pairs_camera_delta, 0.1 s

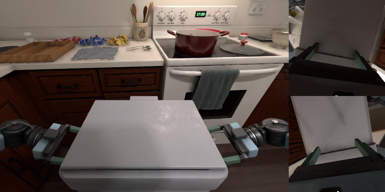R 244 182 461, -94 29 20, 1 58 -81, 110. L -236 184 459, 94 29 20, 0 -58 81, 110. Base. Head 0 35. Camera 1174, 0 -81 -58

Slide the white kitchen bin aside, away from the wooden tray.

R: position x=-8 y=+12 z=+9 rotation rx=+0.1 ry=+0.1 rz=-0.1 | L: position x=+8 y=+13 z=+9 rotation rx=+0.0 ry=-0.4 rz=+0.1 | base forward=+0 left=+0 turn_left=+0.0
